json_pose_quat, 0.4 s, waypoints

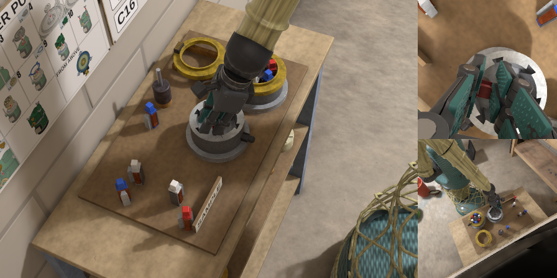R 641 4 116, 34 7 -94, 24 -97 1, 17. Camera 489 718 1105, 13 -56 -82, -99 -15 -5
{"arm": {"position": [0.641, 0.004, 0.116], "rotation": [0.015, -0.978, -0.118, -0.174], "gripper": 0.017}}

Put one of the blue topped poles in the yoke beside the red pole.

{"arm": {"position": [0.641, 0.004, 0.125]}}
